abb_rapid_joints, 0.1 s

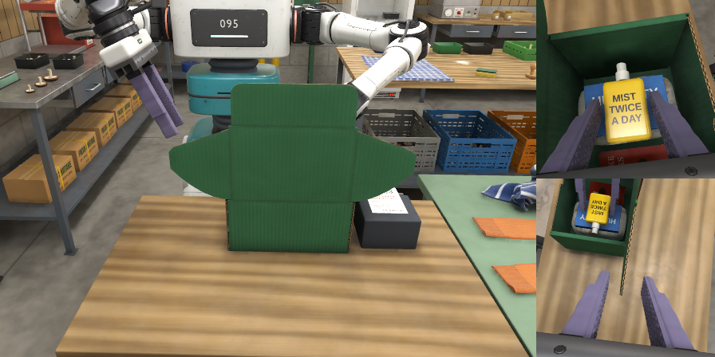R joints 99 16 -78 48 -73 93 -54, 605 -67 1106, 0 41 -91, 100 -1 0, 40. L joints 91 43 -105 83 -56 57 -65, 527 119 917, -1 -57 -82, -100 1 0, 60. Torso joints 380. Base. Camera 1340 112 1387, -88 0 -47, -1 100 1
T_ROB_R: MoveAbsJ [99.4,16.1,-78.4,47.6,-72.5,92.7,-53.9], vmax, fine, tool0;
T_ROB_R: g_MoveTo 39.9;
T_ROB_L: MoveAbsJ [90.6,42.7,-104.8,82.7,-55.5,56.5,-64.5], vmax, fine, tool0;
T_ROB_L: g_MoveTo 60.2;
Set_torso [380.3];
Set_base [0.0,0.0,0.0];

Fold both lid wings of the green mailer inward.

T_ROB_R: MoveAbsJ [99.4,16.1,-78.4,47.5,-72.6,92.7,-53.9], vmax, fine, tool0;
T_ROB_L: MoveAbsJ [93.8,43.5,-103.6,84.0,-55.1,59.4,-62.2], vmax, fine, tool0;
Set_base [0.3,0.0,0.0];
